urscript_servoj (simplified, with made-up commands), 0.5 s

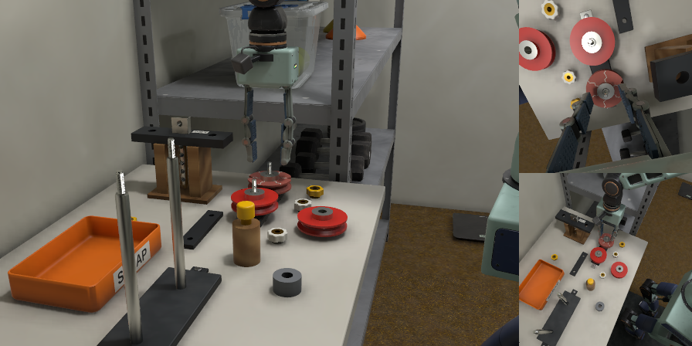R joints 31 29 37 106 -21 52 -87, 497 -9 94, 0 1 -100, 98 22 0, 48. Torso joints 336. Base. Camera 22 854 405, 47 -82 -34, -87 -49 -1
servoj([0.5370, 0.5024, 0.6466, 1.8536, -0.3632, 0.9086, -1.5173])
rq_move(165)
set_torso([0.336])
set_base([0.000, 0.000, 0.0000])

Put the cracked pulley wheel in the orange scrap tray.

servoj([0.5308, 0.5179, 0.6321, 1.8649, -0.3814, 0.8837, -1.5087])
